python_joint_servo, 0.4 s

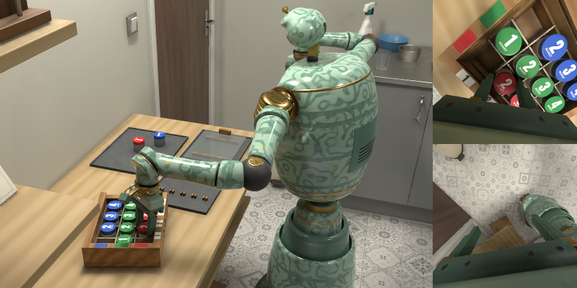R joints 123 86 -102 135 -122 118 -76, 341 -353 990, 0 0 -100, -100 8 0, 110. L joints 118 122 -101 93 111 -109 86, 194 707 910, 2 11 -99, 98 -19 0, 48. Torso joints 271. Base. Camera -695 1463 1820, 56 -68 -48, -77 -64 1
right.servo_j([2.144, 1.506, -1.781, 2.361, -2.124, 2.068, -1.331])
right.gripper.move(0.110)
left.servo_j([2.052, 2.133, -1.769, 1.625, 1.939, -1.902, 1.492])
left.gripper.move(0.048)
torso.move(0.271)
base.move(0.000, 0.000, 0.000)

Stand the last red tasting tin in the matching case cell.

right.servo_j([2.146, 1.506, -1.780, 2.362, -2.124, 2.071, -1.332])
left.servo_j([2.019, 2.124, -1.695, 1.628, 1.994, -1.967, 1.525])
